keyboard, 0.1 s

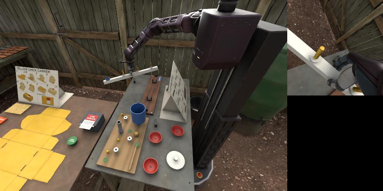R -124 590 975, 17 93 -32, -22 35 91, 23, tips 12 22 104, 20 57 105, 4 57 105, -9 35 47, -18 35 43. Base. Camera 758, -2 65 76, 100 3 0

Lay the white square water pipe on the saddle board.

> d6 f2 s1 i1 e5 l1 x15
